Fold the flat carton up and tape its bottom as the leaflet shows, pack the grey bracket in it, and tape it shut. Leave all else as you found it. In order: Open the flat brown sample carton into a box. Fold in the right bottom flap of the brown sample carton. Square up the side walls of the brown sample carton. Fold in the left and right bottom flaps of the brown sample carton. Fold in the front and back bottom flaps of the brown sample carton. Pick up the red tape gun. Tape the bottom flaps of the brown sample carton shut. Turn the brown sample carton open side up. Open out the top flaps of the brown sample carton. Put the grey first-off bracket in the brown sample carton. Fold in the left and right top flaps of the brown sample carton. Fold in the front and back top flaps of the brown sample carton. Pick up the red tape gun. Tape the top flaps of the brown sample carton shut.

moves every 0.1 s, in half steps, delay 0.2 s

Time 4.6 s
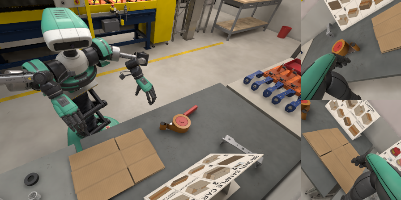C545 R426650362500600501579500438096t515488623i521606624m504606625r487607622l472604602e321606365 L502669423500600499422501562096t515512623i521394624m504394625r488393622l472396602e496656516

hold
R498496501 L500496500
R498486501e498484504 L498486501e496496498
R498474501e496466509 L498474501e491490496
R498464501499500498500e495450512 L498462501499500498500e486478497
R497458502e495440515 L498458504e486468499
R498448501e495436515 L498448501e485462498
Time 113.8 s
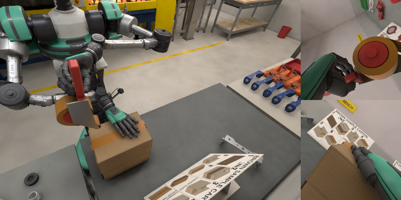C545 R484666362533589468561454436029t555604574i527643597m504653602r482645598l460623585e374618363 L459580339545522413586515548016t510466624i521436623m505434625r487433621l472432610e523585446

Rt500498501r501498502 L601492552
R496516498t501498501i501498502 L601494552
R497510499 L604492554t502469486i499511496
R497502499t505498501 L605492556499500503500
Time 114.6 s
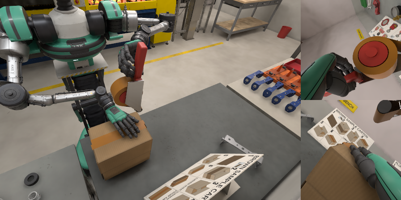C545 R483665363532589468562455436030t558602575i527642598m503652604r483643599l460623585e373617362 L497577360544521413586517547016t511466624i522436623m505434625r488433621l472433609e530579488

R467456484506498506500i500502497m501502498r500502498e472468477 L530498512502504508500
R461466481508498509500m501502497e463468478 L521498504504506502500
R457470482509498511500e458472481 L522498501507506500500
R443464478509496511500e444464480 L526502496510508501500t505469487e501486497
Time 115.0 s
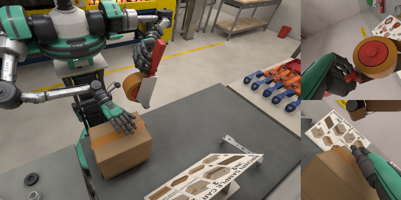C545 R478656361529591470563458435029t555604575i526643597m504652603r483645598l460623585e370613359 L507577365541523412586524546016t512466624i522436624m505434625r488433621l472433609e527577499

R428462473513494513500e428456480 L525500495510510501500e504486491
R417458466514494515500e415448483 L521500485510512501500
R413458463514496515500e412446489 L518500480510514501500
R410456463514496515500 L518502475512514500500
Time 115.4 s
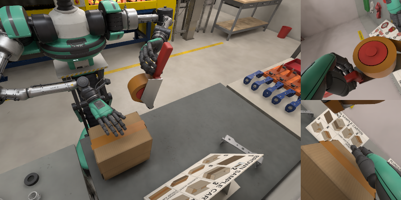C545 R463648355521595478569470435029t555604575i526643597m504653602r483645597l460623585e354603354 L513578363535529411589520542016t513465624i522435624m505433625r488434621l472433609e527575498

R410456463515494517500 L516502479512514500500
R411456464515494517500 L514502480512512500500
R411456464515494517500 L512502481512512500500t505470486i498514495r500507498l500501500
R410456465515496517500 L512500481512512500500
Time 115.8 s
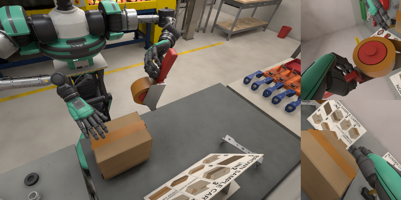C545 R445639348511599488574484435029t555604575i526643597m504653602r483645597l460623585e336592355 L516579358526537411592517534016t514465624i522434624m505433625r488434621l472433609e529574491

R410456463515496517500 L512502481512512500500
R411458464516494516500 L514502480512512500500
R411458464516494516500 L514502480512512500500
R410456463515494517500 L513502478512512500500t503471487i499516494m499506498
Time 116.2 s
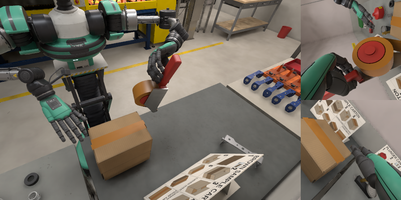C545 R429632342502600497577497437029t555604575i526643597m504653602r483645597l460623585e325586360 L518580355520543412595514528016t515465624i521433624m505433625r488434621l472434609e530574486

R410456463515496517500 L511502479512512500500
R410458463515496517500 L514502480512512500500
R412460466515494517500 L512502481512512500500
R439470476510496513500 L509500488508508502500e498490469
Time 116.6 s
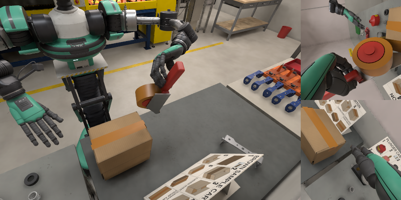C545 R410623335491599507579512440029t555604575i526643597m504653602r483645597l460623585e314581366 L520581350512550415597511520016t515464624i520433624m504433625r488435621l472434609e530573477

R472486489506498506500 Le498490485
L501496502
hold
L499496503500500500500
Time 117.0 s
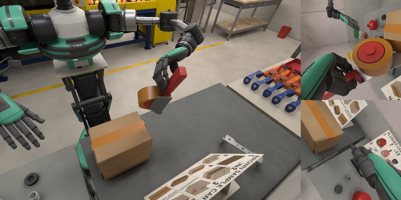C545 R400619331484598512580520443029t555604575i526643597m504653602r483645597l460623585e310578370 L522582348508554416598510516016t515464624i520433624m504433625r488435621l472434609e530571471

hold
hold
R497500499
L498498501
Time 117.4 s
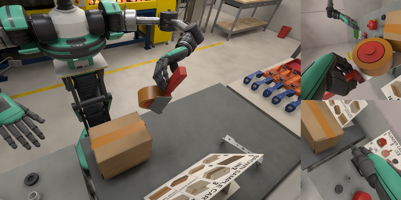C545 R400619331484598512580521443029t555604575i526643597m504653602r483645597l460623585e310578370 L522582348508554416598510516016t515464624i520433624m504433625r488435621l472434609e530571471

hold
hold
R538510517494502494500
R578520533488506488500e525504476
R601526545486506485500
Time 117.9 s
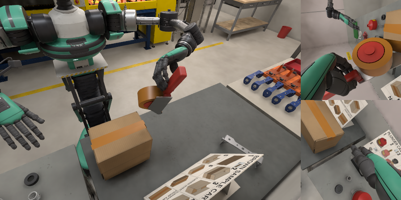C545 R400619331484598512580521443029t555604575i526643597m504653602r483645597l460623585e310578370 L522582348508554416598510516016t515464624i520433624m504433625r488435621l472434609e530571471

R601524545486506485500
R600526547486506485500
R599526546486506485500
R598526544486504485500
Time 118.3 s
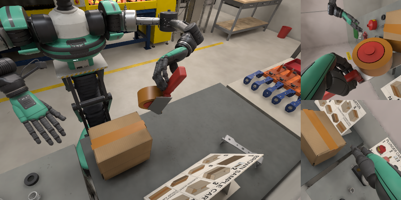C545 R418623338493600505578509439029t555604575i526643597m504653602r483645597l460623585e318580363 L522582348508554416598510516016t515464624i520433624m504433625r488435621l472434609e530572471

R597526545485504483500
R597528545485506483500e585528471 L499496503
R599528546485506483500e594528474 L500496504
R600526543486506485500 L501496509
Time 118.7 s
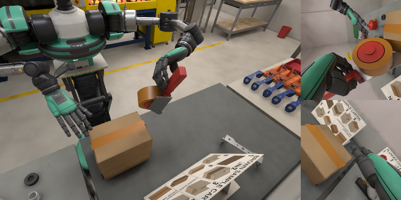C545 R438629346503600495576495436029t555604575i526643597m504653602r483645597l460623585e332585356 L522582348508554416598510516016t515464624i520433624m504433625r488435621l472434609e530572471

R598528544486506485500 L500496512
R597528545486506485500 L499494514
R595526543485506483500e602538507 L499494517t503472488i500517494r501506498
R584530539485504483500e590534514 L498494520498500501500
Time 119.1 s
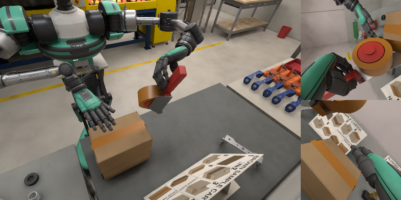C545 R462635356515598485571479433029t555604575i526643597m504653602r483645597l460623585e358594351 L522582349508554416598510516016t515464624i520433624m504433625r488435621l472434609e530572472

R570534533486504485500e571534518 L497492523496496500500
R547548521488502488500e546534519 L498492532483484499500
R528560509492502491500e526534517 L496492540473472497500
R511568503493500492500 L495492559467466496500
